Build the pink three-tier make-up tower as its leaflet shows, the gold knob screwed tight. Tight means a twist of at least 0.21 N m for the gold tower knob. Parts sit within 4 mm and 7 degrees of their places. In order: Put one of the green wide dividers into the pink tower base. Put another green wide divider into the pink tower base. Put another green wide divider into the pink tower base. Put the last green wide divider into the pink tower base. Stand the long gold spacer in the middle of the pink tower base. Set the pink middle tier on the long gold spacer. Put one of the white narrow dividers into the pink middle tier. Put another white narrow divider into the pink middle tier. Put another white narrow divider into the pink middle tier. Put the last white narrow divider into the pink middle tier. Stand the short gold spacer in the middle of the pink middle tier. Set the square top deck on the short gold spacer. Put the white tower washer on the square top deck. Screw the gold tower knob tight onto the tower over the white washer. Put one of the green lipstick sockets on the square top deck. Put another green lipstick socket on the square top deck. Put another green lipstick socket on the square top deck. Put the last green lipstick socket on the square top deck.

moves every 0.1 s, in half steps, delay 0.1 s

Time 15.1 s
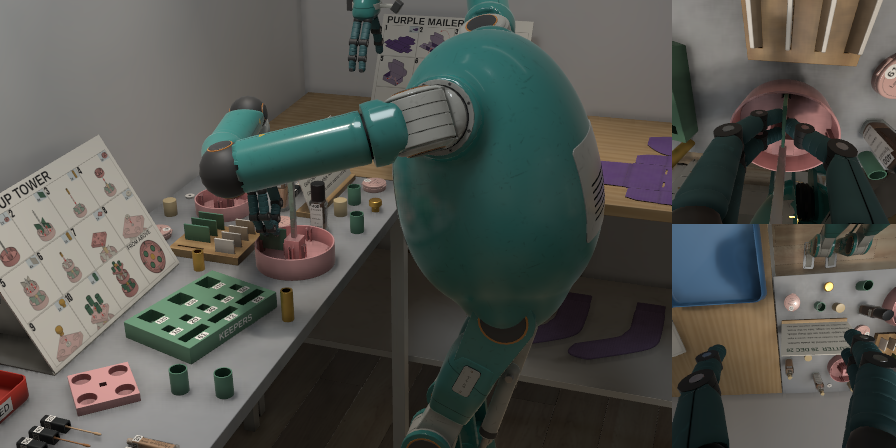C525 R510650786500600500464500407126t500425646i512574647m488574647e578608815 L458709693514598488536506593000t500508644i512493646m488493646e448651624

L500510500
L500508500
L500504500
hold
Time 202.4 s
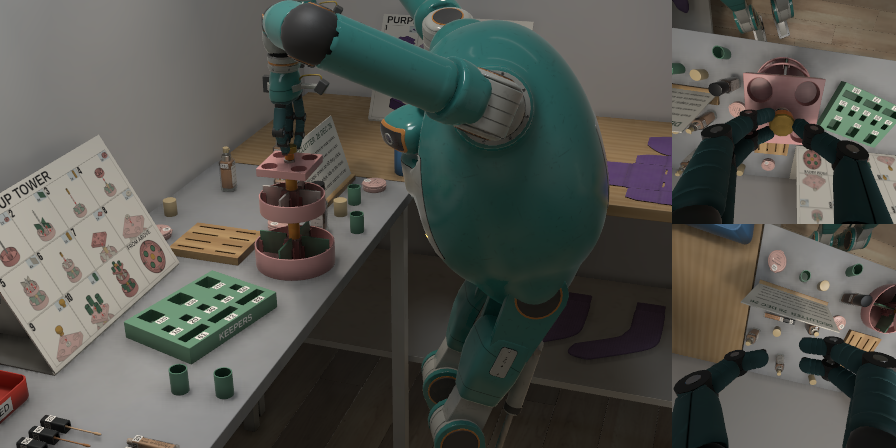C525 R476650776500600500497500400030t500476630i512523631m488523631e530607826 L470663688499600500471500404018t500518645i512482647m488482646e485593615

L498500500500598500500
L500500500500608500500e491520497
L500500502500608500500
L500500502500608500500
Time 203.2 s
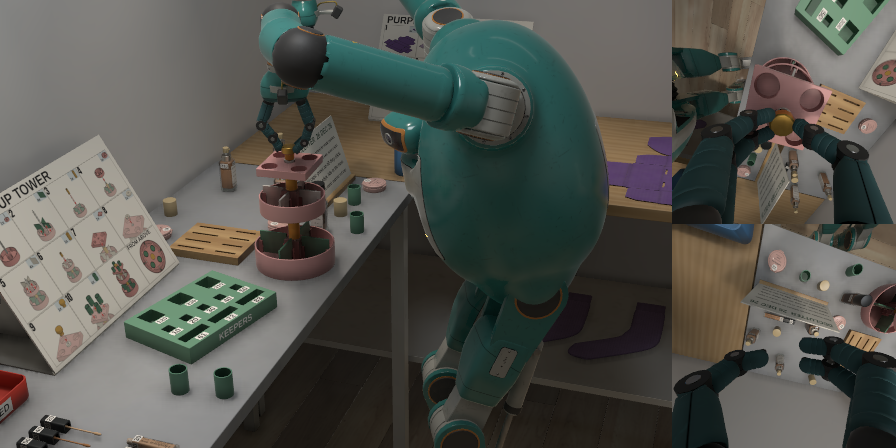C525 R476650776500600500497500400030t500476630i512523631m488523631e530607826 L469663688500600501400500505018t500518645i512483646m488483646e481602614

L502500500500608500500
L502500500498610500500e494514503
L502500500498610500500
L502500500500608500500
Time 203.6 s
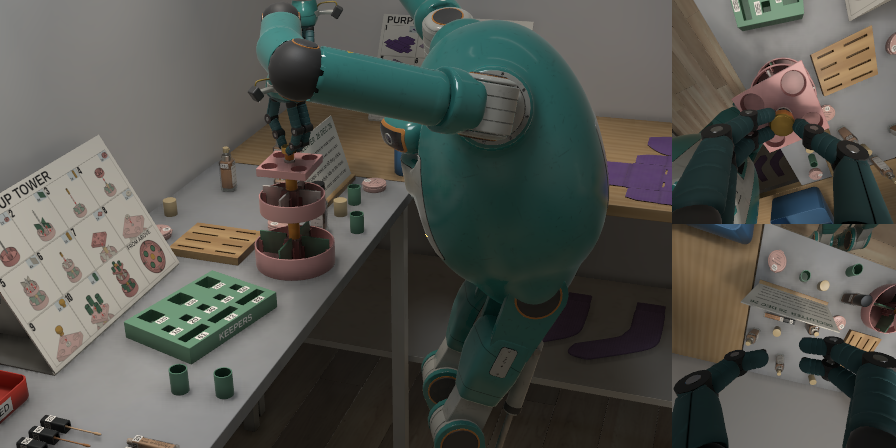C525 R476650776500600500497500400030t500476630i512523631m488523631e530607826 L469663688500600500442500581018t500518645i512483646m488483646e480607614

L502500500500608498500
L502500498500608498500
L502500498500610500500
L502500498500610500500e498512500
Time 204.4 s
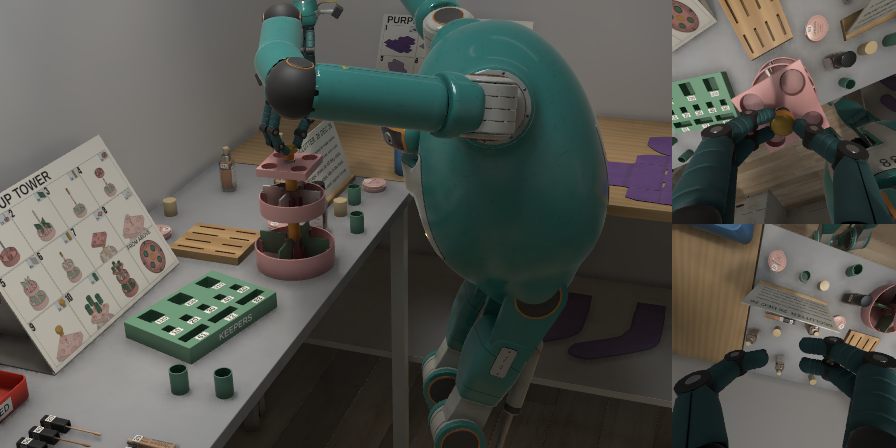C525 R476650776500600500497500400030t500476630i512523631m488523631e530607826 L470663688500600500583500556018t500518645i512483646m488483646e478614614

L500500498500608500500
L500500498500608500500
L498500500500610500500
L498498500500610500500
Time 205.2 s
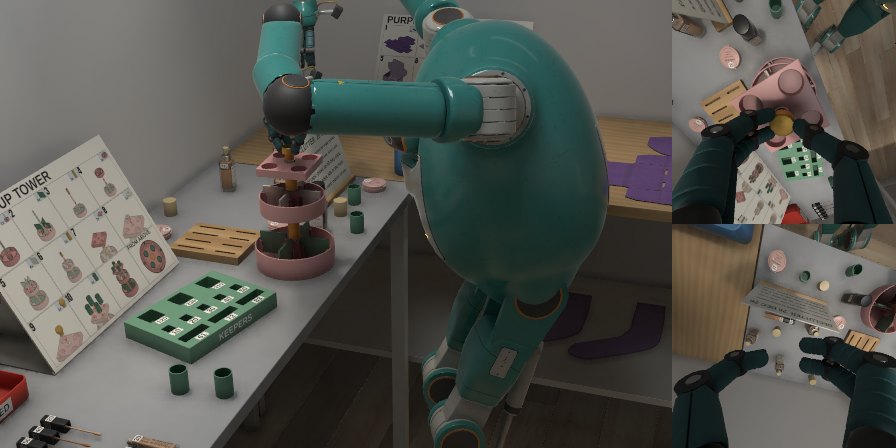C525 R476650776500600500497500400030t500476630i512523631m488523631e530607826 L470663688499600500554500416018t500518645i512483646m488483646e477621615

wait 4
L500498502
hold
hold
Lt500486495i500512496m500512496
Lt500496499i500504499m500503499
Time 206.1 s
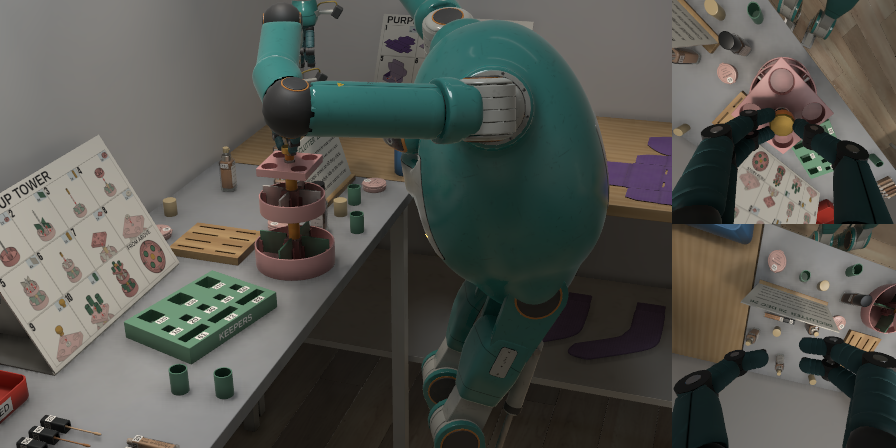C525 R476650776500600500497500400030t500476630i512523631m488523631e530607826 L470663688499600500539500408019t500519645i512482647m488483647e476622615

Lt500501500i500499500m500499500
Lt500502500i500498500m500498500
Lt500502500i500497500m500497500
hold
Lt500501499i500498500m500498500
L500500500
hold
Li500499500m500499500
L500500498500490500500t500500501
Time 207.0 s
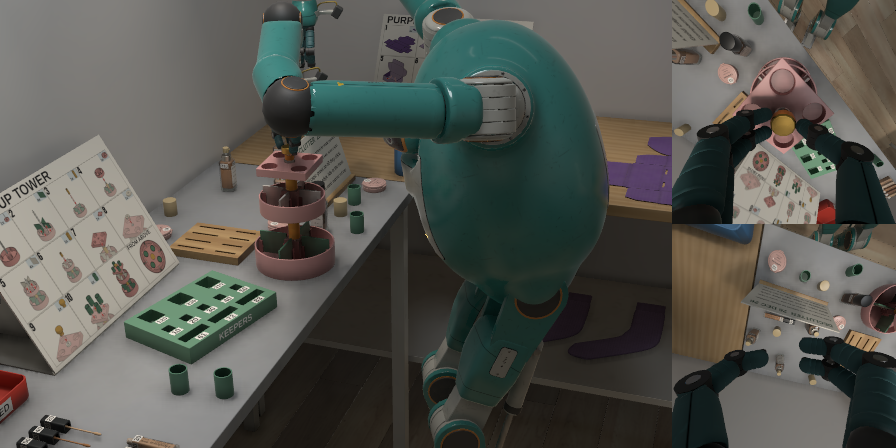C525 R476650776500600500497500400030t500476630i512523631m488523631e530607826 L470662688499600500539500408026t500522645i512479647m488479647e476621615

L500500500500452500500t500501501
L500500500500414502500
L500500500500396502500
L502500500500392500500
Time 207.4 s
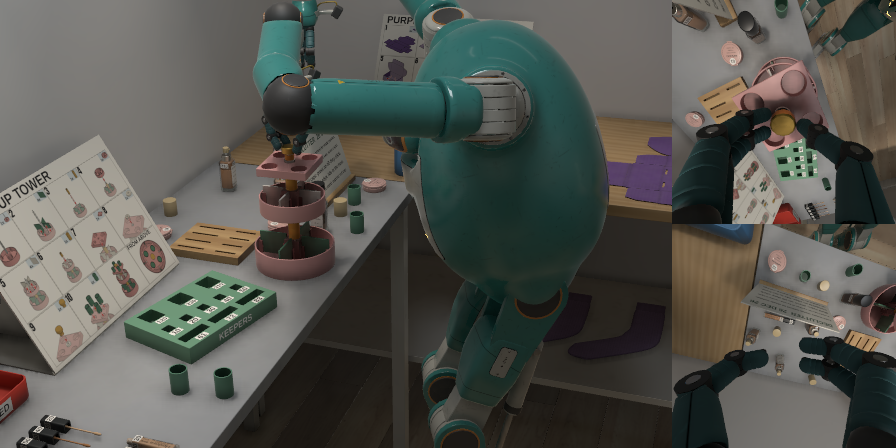C525 R476650776500600500497500400030t500476630i512523631m488523631e530607826 L470663688499600500574501432027t500523646i512478647m488478647e477620615

L502500500500390500500e504480497
L500500502502392500500
L500500502502392500500
L500500500500392500500
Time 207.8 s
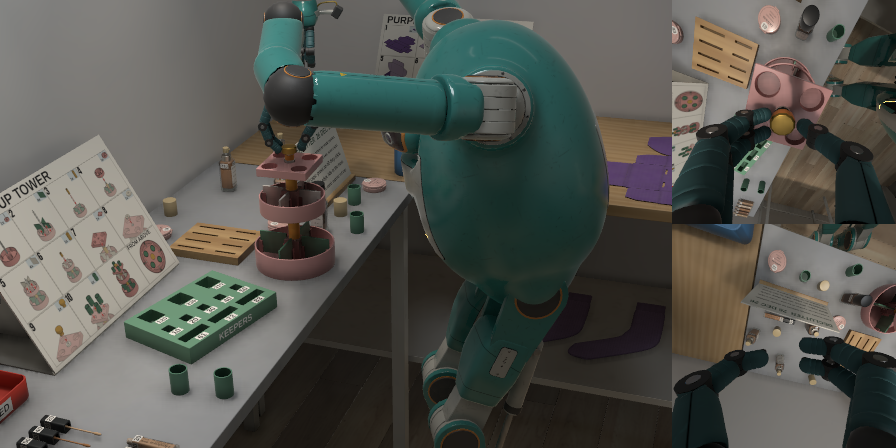C525 R476650776500600500497500400030t500476630i512523631m488523631e530607826 L470663688499600500600501506028t500523646i512478647m488478647e477617615

L498498500500392500500
L498500502500392500500e504478499
L500500502500392500500
L500500500500390502500
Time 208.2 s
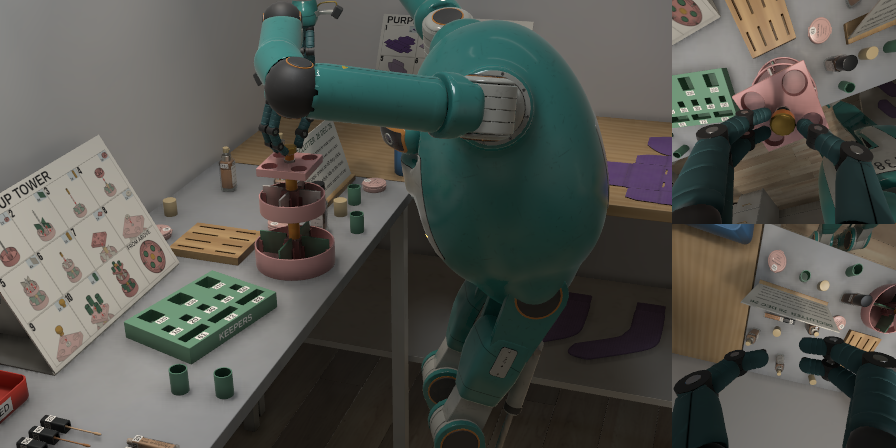C525 R476650776500600500497500400030t500476630i512523631m488523631e529607826 L470663688500600500566501576028t500523646i512478647m488478647e478614615

L498500500500392502500
L498500500500392500500
L498500500502392500500e508478499
L498500500502392500500
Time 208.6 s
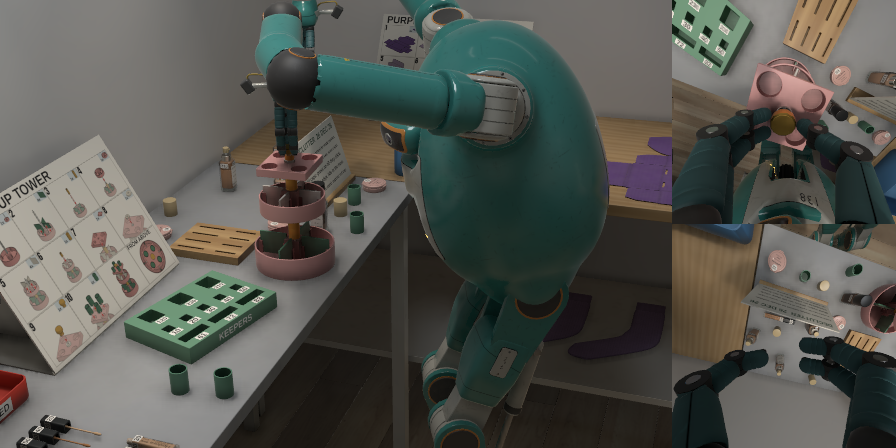C525 R476650776500600500497500400030t500476630i512523631m488523631e530607826 L470663688500600499502501600028t500523646i512478647m488478647e479610615

L500498498500392500500
L500502498500390500500
L498500498500390500500
L500500498500392500500
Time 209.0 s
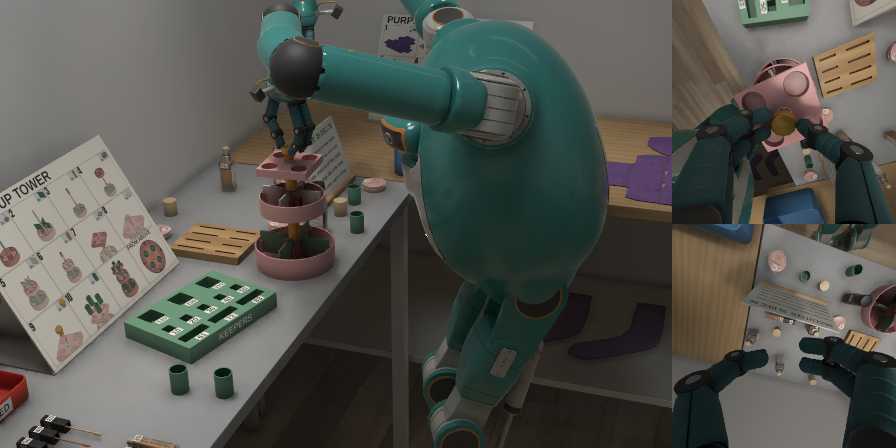C525 R476650776500600500497500400030t500476630i512523631m488523631e530607826 L469663688500600500423500563028t500523646i512478647m488478647e480606614

L500500498500392500500e508474501
L500498500500392502500
L500500500500392500500
L500498498500392500500
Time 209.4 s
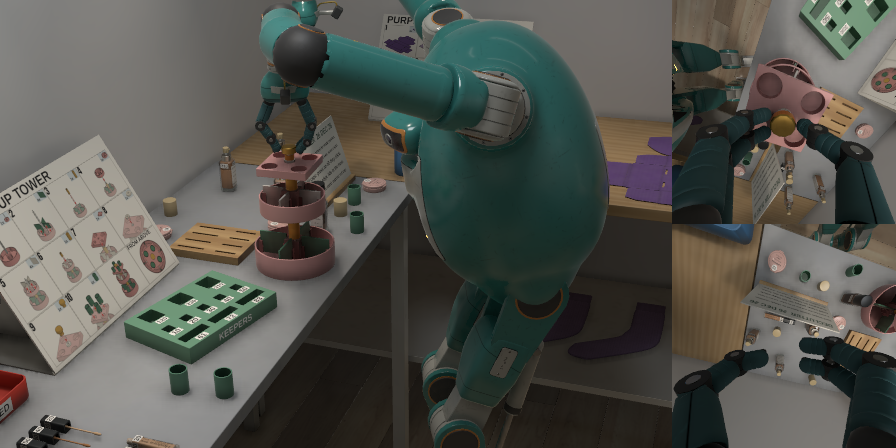C525 R476650776500600500497500400030t500476630i512523631m488523631e529608826 L469663688500600500401500489028t500523646i512478647m488478647e482601614

L502500498500392500500
L502500500500392500500
L500500500500390500500e513472504
L500500498500400502500
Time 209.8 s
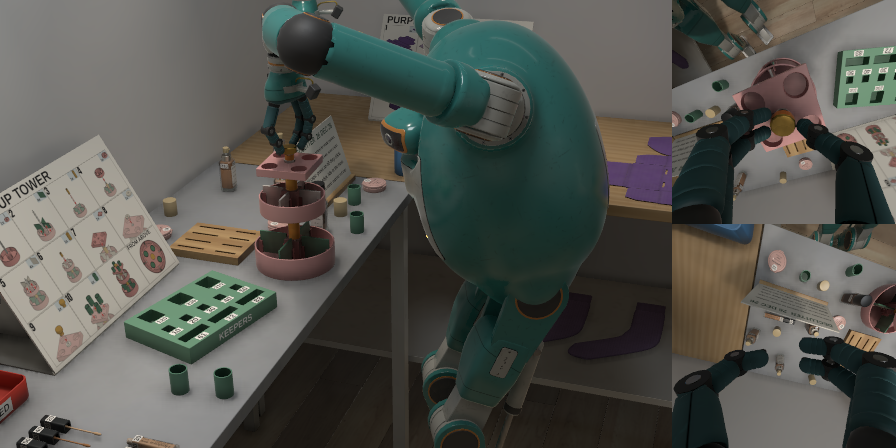C525 R476650776500600500497500400030t500476630i512523631m488523631e529608826 L470663688500600500439500421028t500523646i512478647m488478647e484596615

L500500498500440502500
L502502500
hold
hold
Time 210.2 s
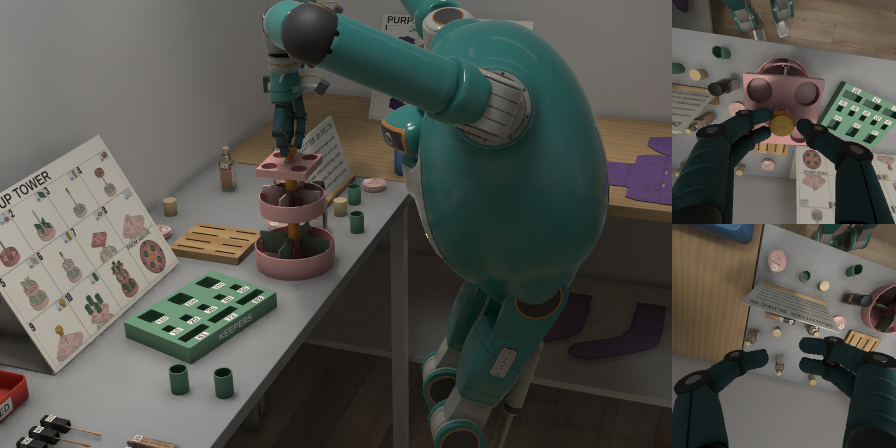C525 R476650776500600500497500400030t500476630i512523631m488523631e529607826 L470663688499600500471500404028t500523646i512478647m488478647e485593615

L500500500t500495500i500506500m500506500
hold
Lt500495500
Lt500499499i500502499m500502499
Lt500488495i500509496m500510496
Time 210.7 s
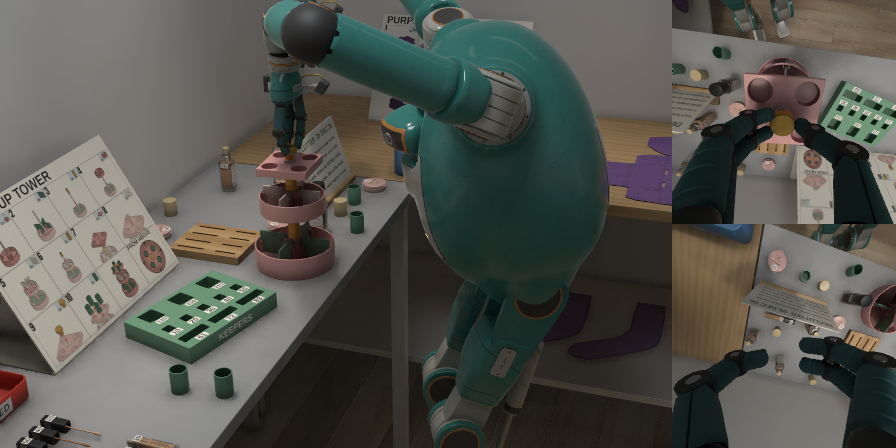C525 R476650776500600500497500400030t500476630i512523631m488523631e530607826 L470663688499600500471500404022t500520646i512482647m488481647e485593615

Lt500478490i500517493m500518493
L500500500500510500500t500472486i500522490m500523490
L500500500500548500500
L498500500500588500500i500522491
L498502500500604498500i500521491
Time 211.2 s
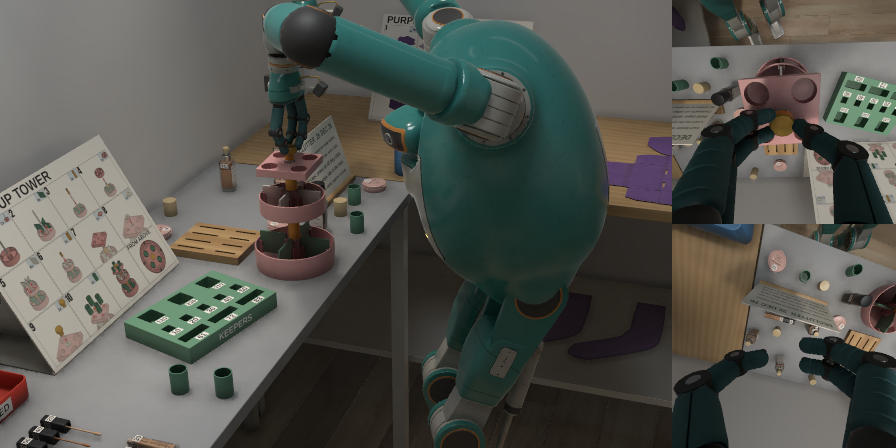C525 R476650776500600500497500400030t500476630i512523631m488523631e530607826 L470663688499600500449500414018t500517645i512483646m488482646e485594615

L500502502500608498500
L500504502500608500500
L500506502500608500500
L500506502498610500500e492520501
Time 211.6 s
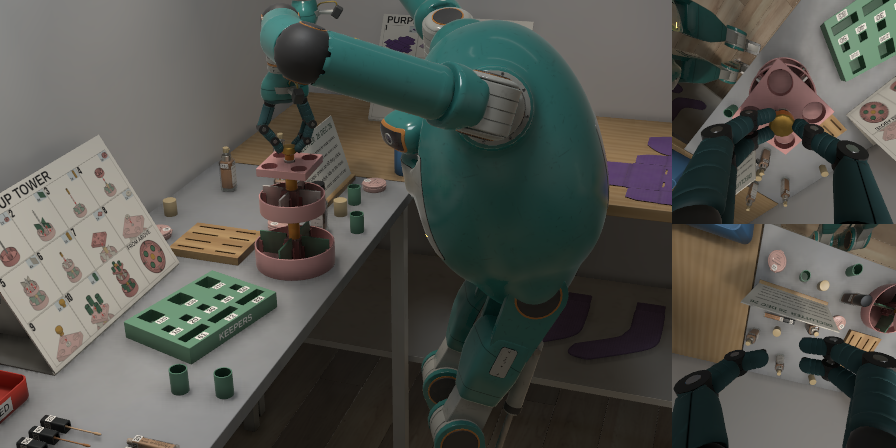C525 R476650776500600500497500400030t500476630i512523631m488523631e530607826 L469663688500600501406500466018t500517645i512483646m488482646e483600614

L502508502498610500500
L502510502500610500500
L502510502500608498500
L502512500498608498500
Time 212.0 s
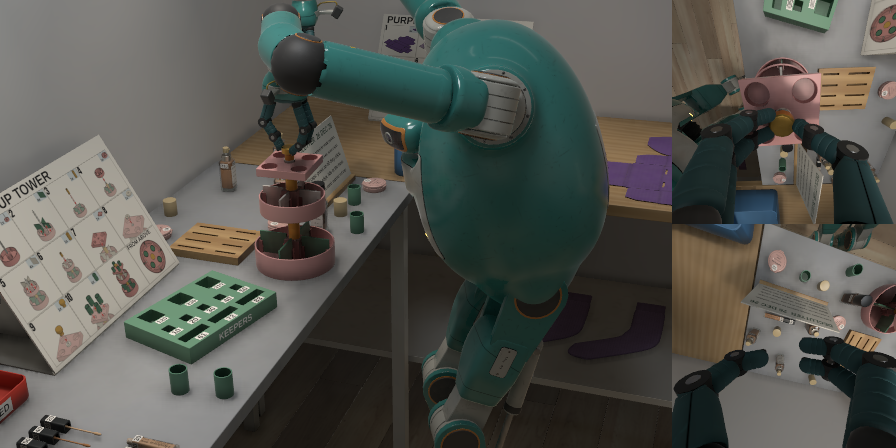C525 R476650776500600500497500400030t500476630i512523631m488523631e530607826 L469663688499600501415499552017t500517645i512483646m488483646e481604614

L502514500498610500500
L504514499498610500500e492522501
L504514499498610498500e494518501
L502514500498608498500
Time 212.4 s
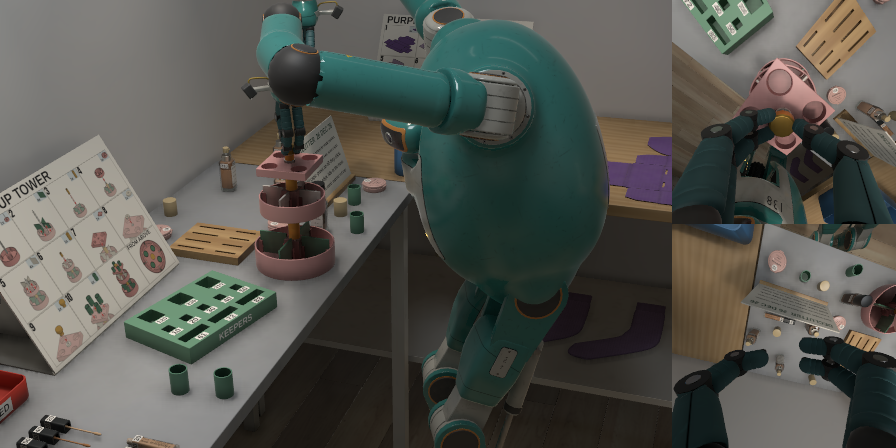C525 R476651776500600500497500400030t500476630i512523631m488523631e530607826 L469663688499600500478500598017t500517645i512483646m488483646e479608614

L504514497500610498500
L504514497500610500500
L502514498498610500500
L502514498498610498500
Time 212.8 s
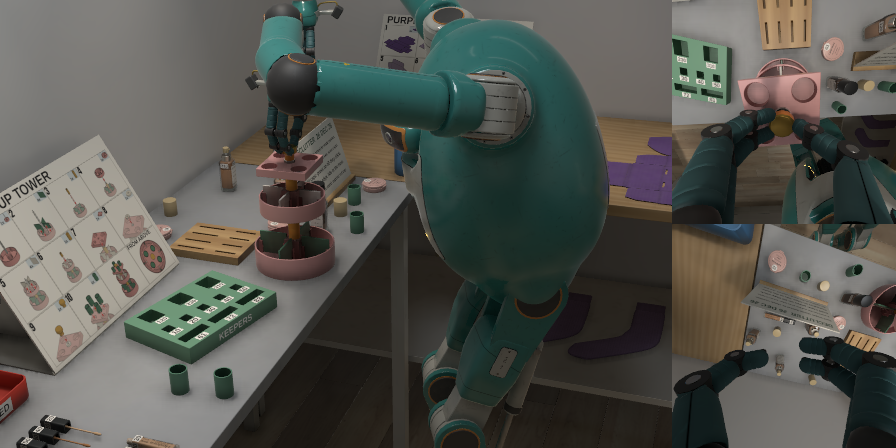C525 R476650776500600500497500400030t500476630i512523631m488523631e530607826 L470663689499600500555500584017t500517644i512483646m488483646e478612614

L501514496498610498500
L499514496498610498500
L500514498498604500500e496516499
L500514498500576500500e498510498
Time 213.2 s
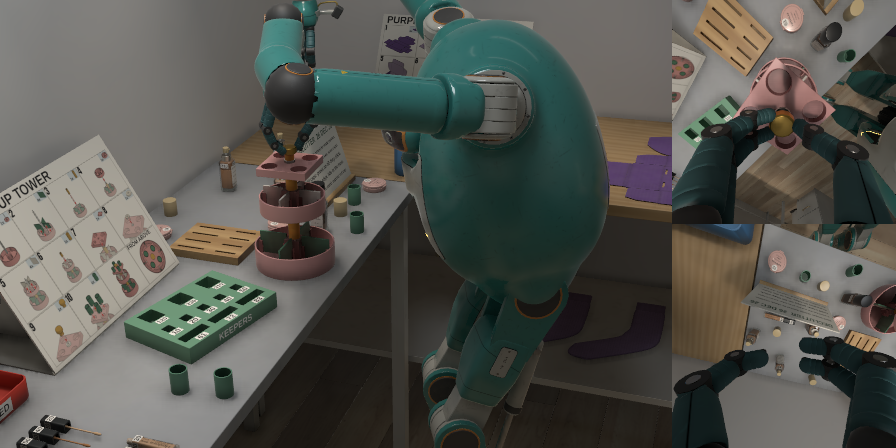C525 R476650776500600500497500400030t500476630i512523631m488523631e530607826 L470663688499600500598501520017t500517644i512483646m488483646e477616615

L500514498500552498500
L500514498498540498500
L500514498498538500500
L498514498500536500500
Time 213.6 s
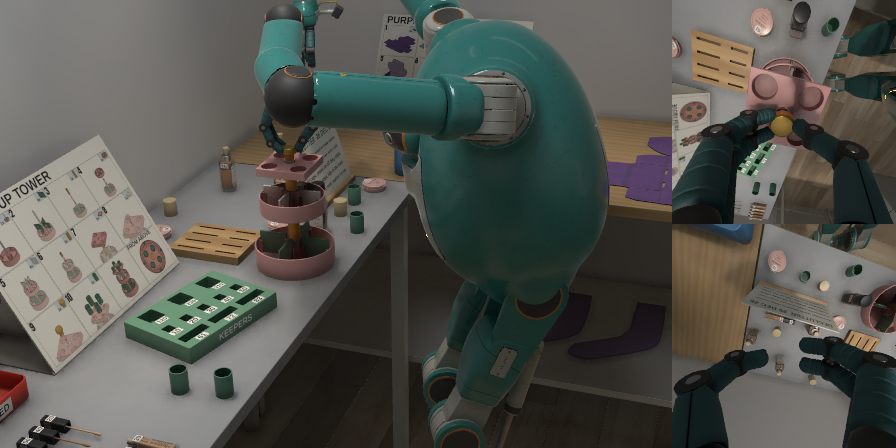C525 R476650776500600500497500400030t500476630i512523631m488523631e530607826 L470663688499600500598501482017t500517644i512483646m488483646e477617614

L498514498500536498500
L498514498498538498500
L498514498498538498500
L498514498500538500500
